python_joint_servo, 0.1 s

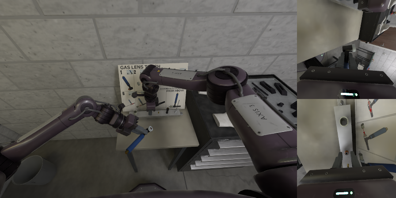R joints 87 6 -110 61 -71 7 -124, 560 -37 48, 0 0 -100, 100 0 0, 26. L joints 41 46 -55 110 -64 7 -48, 386 5 117, -14 -76 -64, -3 -64 77, 13. Torso joints 803. Base. Camera 135 -3 651, 66 -4 -75, -6 -100 0
right.servo_j([1.527, 0.111, -1.919, 1.060, -1.233, 0.130, -2.157])
right.gripper.move(0.026)
left.servo_j([0.709, 0.795, -0.955, 1.914, -1.117, 0.123, -0.832])
left.gripper.move(0.013)
torso.move(0.803)
base.move(0.000, 0.000, 0.000)

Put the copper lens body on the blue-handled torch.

right.servo_j([1.506, 0.100, -1.931, 1.037, -1.214, 0.124, -2.165])
left.servo_j([0.709, 0.795, -0.955, 1.915, -1.118, 0.124, -0.831])
left.gripper.move(0.000)
